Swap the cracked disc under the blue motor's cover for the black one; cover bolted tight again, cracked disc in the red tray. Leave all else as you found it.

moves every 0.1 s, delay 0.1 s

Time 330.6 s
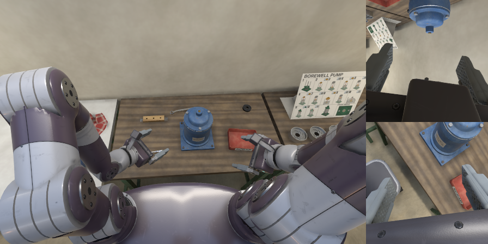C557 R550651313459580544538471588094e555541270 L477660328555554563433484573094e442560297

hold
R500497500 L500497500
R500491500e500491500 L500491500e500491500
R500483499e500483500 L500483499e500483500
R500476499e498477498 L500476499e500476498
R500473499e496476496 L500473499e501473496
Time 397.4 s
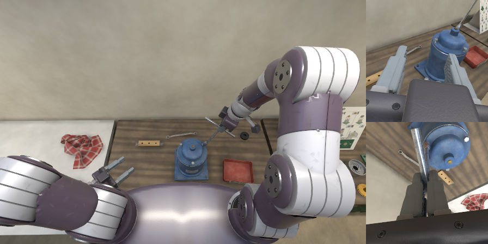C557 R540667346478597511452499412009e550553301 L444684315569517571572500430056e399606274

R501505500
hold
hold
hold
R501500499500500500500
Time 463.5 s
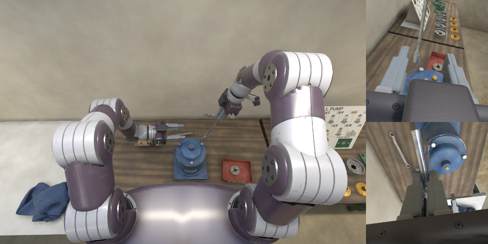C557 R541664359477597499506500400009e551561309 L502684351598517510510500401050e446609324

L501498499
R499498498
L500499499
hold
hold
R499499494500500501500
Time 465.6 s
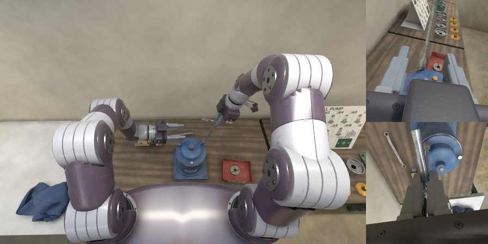C557 R539668354476597499506500400009e550561307 L503684351598517510510500401050e446609324

R494498498500501501500
R495498499498507502500
R498499499497512502500
R500499499499503501500
R500499498502490501500
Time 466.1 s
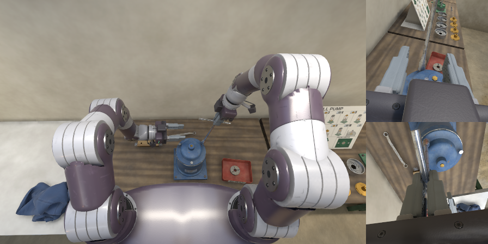C557 R537667354475597499496498400009e549560307 L503684351598517510510500401050e446609324

R499499498504483501500
R498498499504484500500
R492497498502494496500
R486496498500505492500
R482496498500509491500
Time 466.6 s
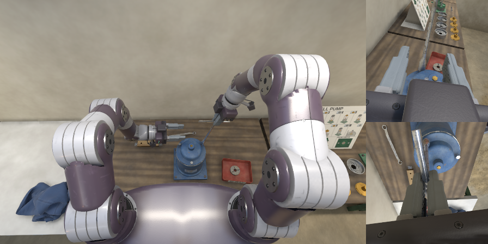C557 R534667354480598499514501401009e545560306 L502684351598517510510500401050e446609324

R482497498500510492500 L501500499
R484498498500503493500 L511501500
R486499498500496494500 L524503501
R491500498501497495500 L535505502
R495501498501501496500 L540506503
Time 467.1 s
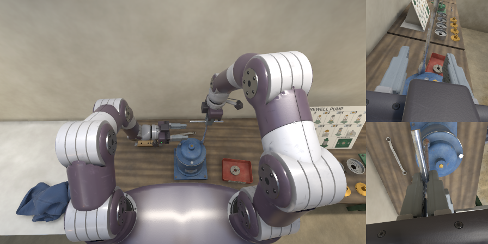C557 R527667353495600500508500400009e539559306 L509685352598517510510500401050e453610324

R497501498500502497500 L542506503
R498501499 L540506502
R499500499500500498500 L533505502
R500499498 L525504501
L514502500
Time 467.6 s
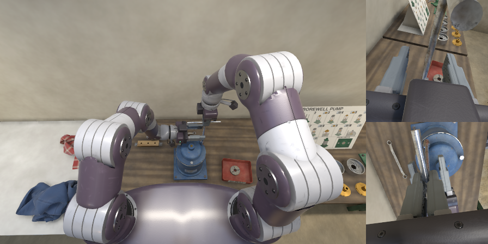C557 R525668353499600500506500400009e536560306 L527688354598517510510500401050e464614324

hold
hold
hold
hold
R500499499500500499511 L500499499500500500460
L500499499500500500460
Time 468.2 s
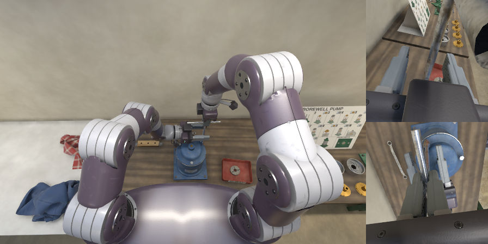C557 R525668353499600500506500400009e536560306 L531689354598517510510500401050e467615324

L500499499500500500473
hold
R500498499
R500490499
R499482495500499500500
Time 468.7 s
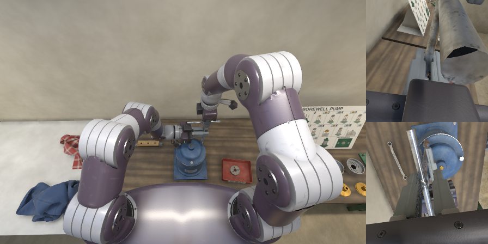C557 R525667353500600500506500400020e536559306 L531689354598517510510499401010e467615324

R490483478500492500500
R482490463500486500500
R486496470500489500500
R494498486 L500499499501500500500
L500499500
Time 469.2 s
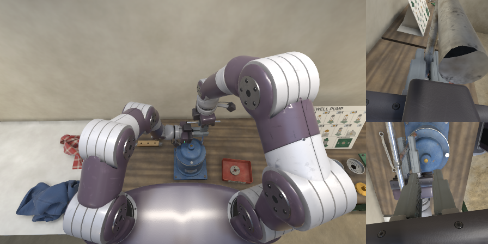C557 R520661343500600501520501402020e535553297 L531689354598517510510499401010e467615325

R500500501
R500500500
hold
hold
R499499498
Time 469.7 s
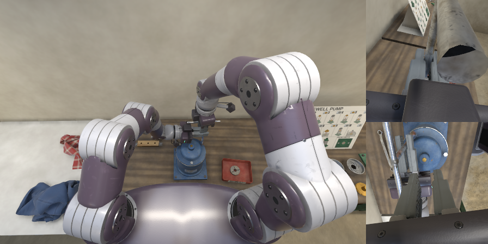C557 R520662343500600500520500402020e535554297 L531689354598517510510499401010e467615324

hold
hold
hold
R501509497500492500480
R500518496500484500500
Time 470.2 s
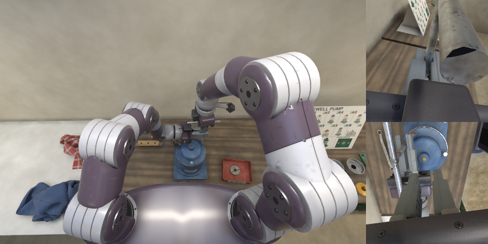C557 R520663343500600500524500403016e535554297 L531689354598517510510499401010e467615325

R491518505500480500500
R481510518500480500500
R483504536500480500500
R494501548501481500500
R516499548501481500500
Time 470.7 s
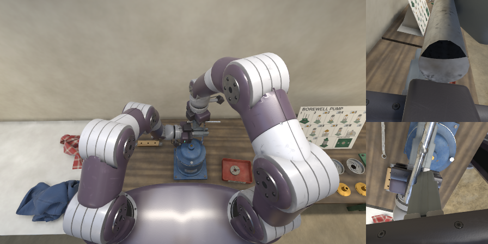C557 R515669356500600499557499418000e531562309 L531689354598517510510499401011e467615325

R537498537501481500500 L501499499501500500497
R551498514501480500500 L501499498501500500506
R553499490501480500500 L501499498
R541499466501481500500
R522499451501481499500
